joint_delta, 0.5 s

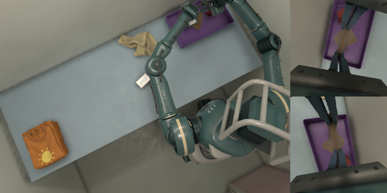R joints 82 20 -65 57 76 -84 -71, 652 -122 974, 24 26 -93, 93 20 29, 5. L joints 96 6 -94 56 90 -68 -29, 633 -29 977, 33 -23 -92, -94 -20 -28, 7. Torso joints 358. Base. Camera 129 351 2061, 13 -4 -99, -25 -97 0

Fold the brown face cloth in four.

R515554515639576339618501 L539557524641604417593498 B500500500
